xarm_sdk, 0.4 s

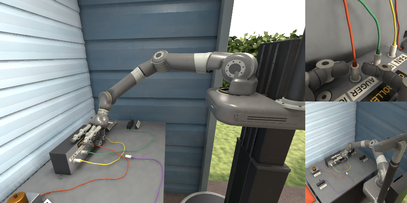R 752 78 50, 9 61 -79, 2 79 61, 19, tips 0 -24 157, 30 125 157, 0 19 160, -30 126 156. Base. Camera 310 646 509, 17 -93 -31, -98 -18 -2
arm.set_servo_cartesian([752.2, 77.7, 50.1, 142.1, 3.5, 175.9])
arm.set_gripper_position(107)
arm.move_thumb(0.0, -23.7, 157.4)
arm.move_index(30.3, 124.8, 156.6)
arm.move_middle(0.0, 18.8, 159.8)
arm.move_ring(-30.3, 126.0, 155.7)
base.move(0.0, 0.0, 0.0)

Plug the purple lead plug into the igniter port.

arm.set_servo_cartesian([717.8, 60.4, 75.2, 146.8, 4.2, 176.1])
arm.set_gripper_position(151)
arm.move_thumb(0.0, -26.8, 157.5)
arm.move_index(30.3, 125.1, 157.4)
arm.move_middle(0.0, 24.7, 160.0)
arm.move_ring(-30.3, 125.1, 156.7)
